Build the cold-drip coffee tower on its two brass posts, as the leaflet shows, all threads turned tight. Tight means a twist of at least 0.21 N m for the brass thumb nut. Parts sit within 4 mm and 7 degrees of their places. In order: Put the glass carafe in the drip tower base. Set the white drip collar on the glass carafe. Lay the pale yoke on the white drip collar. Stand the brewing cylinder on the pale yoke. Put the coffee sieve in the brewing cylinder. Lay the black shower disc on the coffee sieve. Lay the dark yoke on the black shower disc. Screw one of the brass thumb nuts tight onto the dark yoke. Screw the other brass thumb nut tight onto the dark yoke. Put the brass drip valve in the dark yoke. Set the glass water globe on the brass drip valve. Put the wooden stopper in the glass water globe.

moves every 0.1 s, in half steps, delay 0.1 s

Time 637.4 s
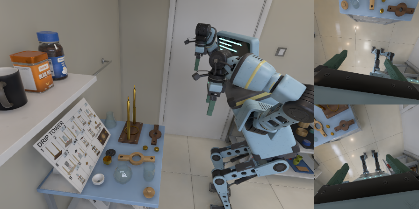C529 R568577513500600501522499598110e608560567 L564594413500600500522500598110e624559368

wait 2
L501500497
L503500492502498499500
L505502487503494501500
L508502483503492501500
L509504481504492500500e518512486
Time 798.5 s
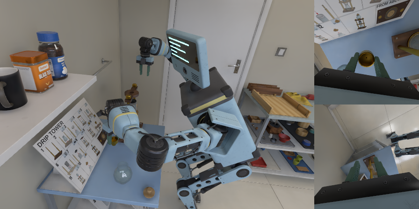C529 R486604541500600501595500470041e540579587 L455654422490599505556501583045e504606356

L523402527e500452520
L521400528
L522402530
L521402532
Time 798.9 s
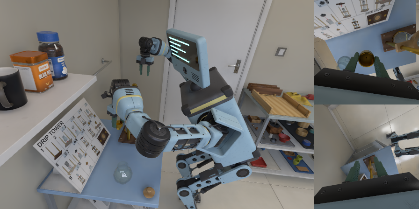C529 R486604541500600501595500470041e540579587 L460632428490599505556501583045e503595360

L520404535e501446541
L519406542e502446548
L518412549e501446556
L515420563
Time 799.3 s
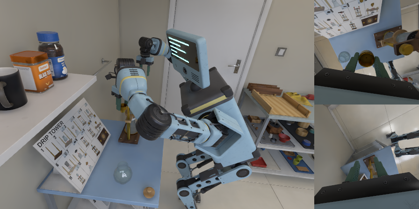C529 R486604541500600501595500470041e540579587 L464611436490599505556501583045e503584369

L514430575
L511450587
L508470595
L504492601
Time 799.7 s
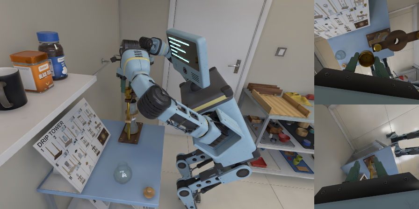C529 R486604541500600501595500470041e540579587 L467596452490599505556501583045e503575387

L504510601e500492588
L505530594e500502574
L506542581e498514558
L502544554e493520534
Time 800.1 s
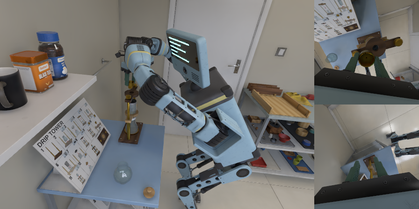C529 R486604541500600501595500470041e540579587 L469597474490599505556501583045e502573406

L502538528e491516515
L500522511e496508502
hold
hold
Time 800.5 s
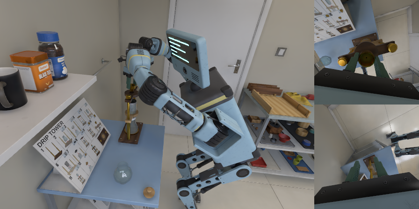C529 R486604541500600501595500470041e540579587 L469605482490599505556501583045e501576411

hold
hold
L502504499
L502508499
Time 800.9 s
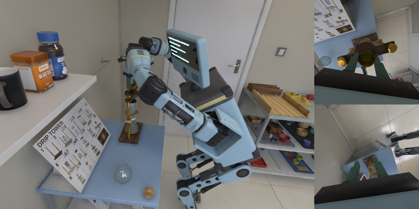C529 R486604541500600501595500470041e540579587 L469605482490599506556501583045e501576411

L500510500
L500508500
L500508500
L500508500
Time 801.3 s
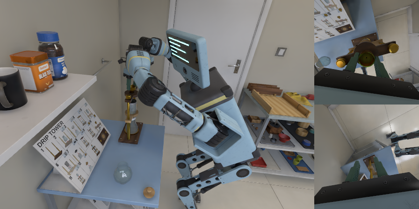C529 R486604541500600501595500470041e540579587 L469607482490599505556501583045e500577411

L500508500
L499508498
L499508498
L500508500
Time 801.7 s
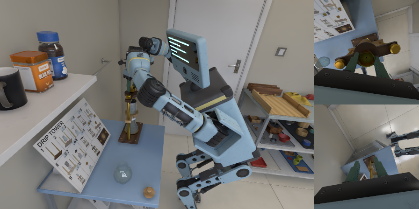C529 R486604541500600501595500470041e540579587 L469610482490599505556501583045e500578410

L501508502
L502508499
L502508499
L500508500
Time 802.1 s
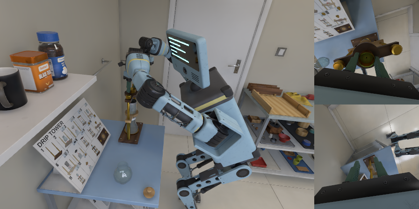C529 R486604541500600501595500470041e540579587 L469612482490599505556501583045e499579410

hold
hold
hold
L500500500500500500513
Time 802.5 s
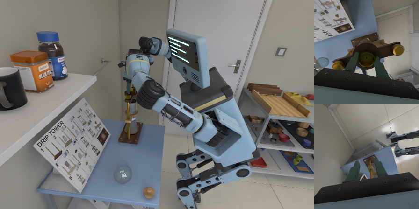C529 R486604541500600501595500470041e540579587 L469613482490599505556501583045e499580409

hold
hold
hold
L504490498
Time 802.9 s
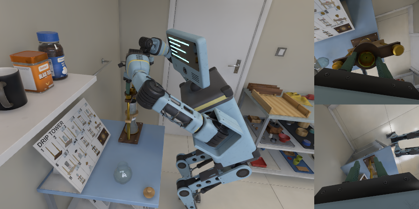C529 R486604541500600501595500470041e540579587 L469613482490599505556501583058e499580409

L507470492
L515454476
L530452454500498500500
L537464431501496502505e511478427
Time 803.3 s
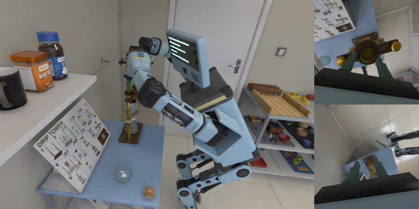C529 R486604541500600501595500470041e540579587 L470608481490599505556501583058e500577408

L536484414501496502500e511486407
L528506406501494502507e509504397
L519526406503492501500e509518397
L510538406503492501503e511528398
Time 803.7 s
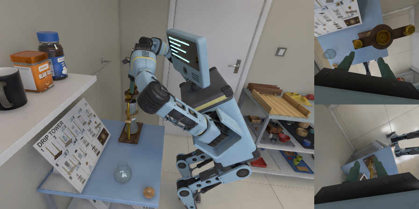C529 R486604541500600501595500470041e540579587 L478603462487599506553501585069e502575389

L504544406501492502500e515534406
L500548408501492502500e519538410
L499550410501492502500e524540412
L496550412501492502500e529540419
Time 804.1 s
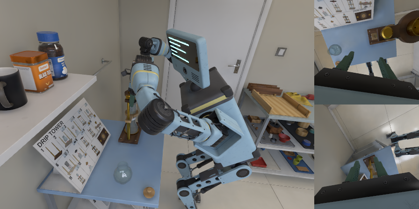C529 R486604541500600501595500470041e540579587 L480611444485599507548501588072e506582367

L494552413501492502500e535544421
L494554413502492504500e540548423
L494552413502492504500e546546427
L494550413501492502500e549544434
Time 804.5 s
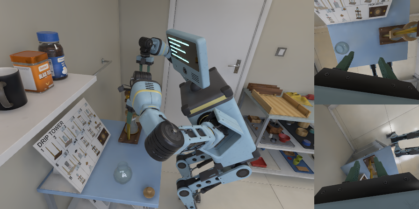C529 R486604541500600501595500470041e540579587 L479622424483598507543501590072e513592348

L492552414501492502500e554544439
L490554415500492504500e556544444
L490556415500492504500e561544446
L492558423501492502500
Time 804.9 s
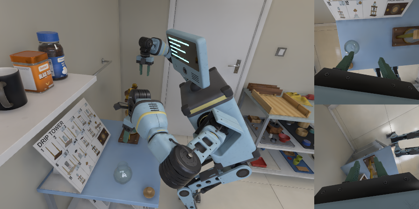C529 R486604541500600501595500470041e540579587 L477634405480598508537500593072e526602334

L490562430501494502500
L490558448
L492550468
L495534485
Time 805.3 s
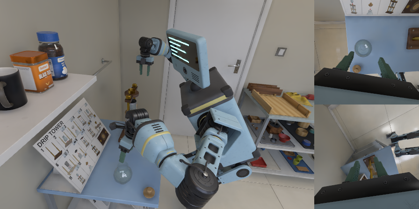C529 R486604541500600501595500470041e540579587 L475649387478597507533500594072e537610326

L498514495
hold
hold
hold
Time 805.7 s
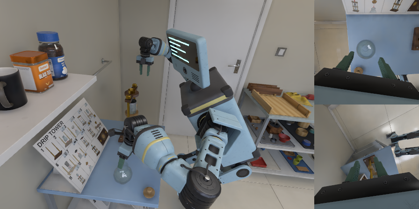C529 R486604541500600501595500470041e540579587 L475654385478597507533501594072e538612325

L496512502
L495524502
L493534503
L491540504
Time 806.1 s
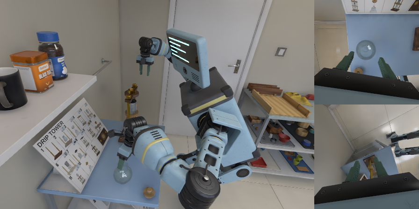C529 R486604541500600501595500470041e540579587 L474655385478597507533501594072e538613326

L491538504
L494530501
L496520500
L498512501
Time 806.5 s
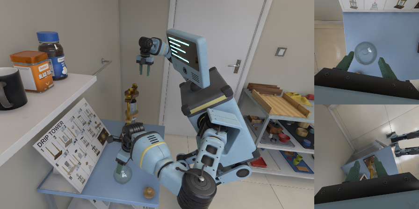C529 R486604541500600501595500470041e540579587 L472663386478597507533501594072e536615326

L499506503
hold
hold
L500500500499500498462
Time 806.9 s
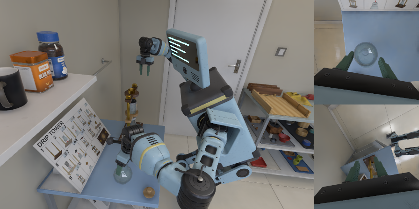C529 R486604541500600501595500470041e540579587 L472666386478597507533501594072e536615326

hold
hold
hold
hold
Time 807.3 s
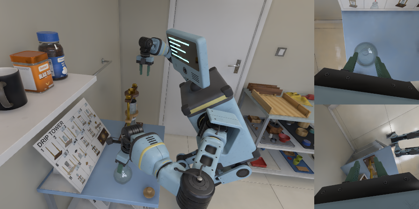C529 R486604541500600501595500470041e540579587 L472666386479598506533501594050e536615326

hold
hold
hold
L503476507e496488502
